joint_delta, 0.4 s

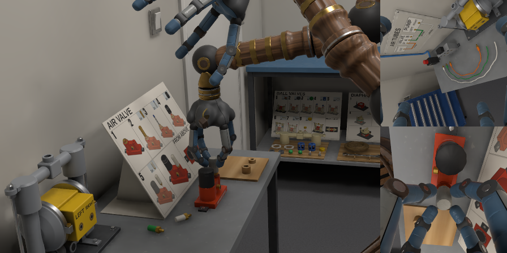R joints -80 75 100 91 -75 -80 40, 602 127 108, 0 0 -100, 60 -80 0, 37, tips 0 -28 179, 28 0 179, 0 28 179, -28 0 178. L joints 72 62 -57 138 38 -108 109, 647 462 506, 74 28 -61, 2 -92 -40, 195, tips 0 110 179, 110 0 179, 0 -110 179, -110 0 179. Torso joints 376. Camera 549 1585 705, 7 -94 -32, -100 -5 -7

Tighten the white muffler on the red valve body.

R496468468497528468063499t500500500i500500500m500500500r499500500 L501499499500499501500500r500500500 T501
